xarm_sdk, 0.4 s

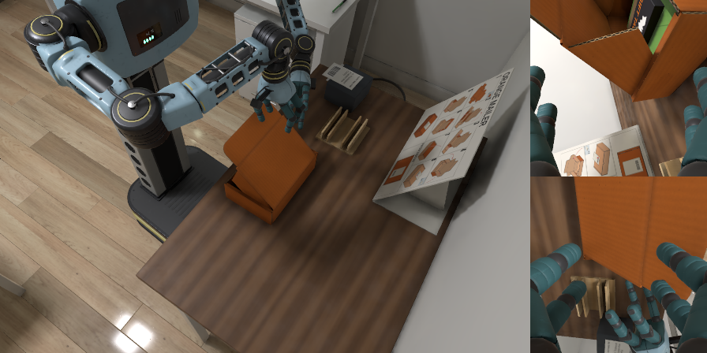R 463 37 1037, 11 1 -99, -99 -8 -11, 60, tips 18 -38 131, 19 38 131, -19 38 131, -19 -38 131. L 443 157 926, 51 -81 -29, -17 23 -96, 112, tips 19 68 130, 19 -67 130, -19 -65 131, -19 69 130. Base. Camera 828 -500 1776, -32 43 -84, 79 62 1
right.set_servo_cartesian([463.2, 37.3, 1036.8, -173.5, 0.2, -85.2])
right.set_gripper_position(459)
right.move_thumb(18.5, -38.0, 131.3)
right.move_index(18.6, 38.5, 131.4)
right.move_middle(-18.6, 37.7, 131.2)
right.move_ring(-18.6, -37.9, 130.9)
left.set_servo_cartesian([443.4, 157.1, 926.0, -106.8, -1.2, -147.5])
left.set_gripper_position(850)
left.move_thumb(18.8, 67.9, 130.0)
left.move_index(18.6, -67.4, 130.4)
left.move_middle(-18.6, -65.4, 131.4)
left.move_ring(-18.6, 69.2, 129.7)
base.move(0.0, 0.0, 0.0)

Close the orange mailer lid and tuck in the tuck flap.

right.set_servo_cartesian([463.1, 36.4, 1039.3, -173.9, 0.1, -85.2])
right.move_thumb(18.5, -38.1, 131.3)
right.move_index(18.6, 37.9, 131.4)
right.move_middle(-18.6, 38.1, 131.2)
right.move_ring(-18.6, -38.3, 130.8)
left.set_servo_cartesian([446.2, 157.7, 949.3, -100.7, -1.5, -145.5])
left.move_thumb(18.8, 65.4, 131.2)
left.move_index(18.6, -65.4, 131.1)
left.move_middle(-18.6, -65.6, 131.3)
left.move_ring(-18.6, 65.7, 131.2)
base.move(0.0, -0.1, 0.0)
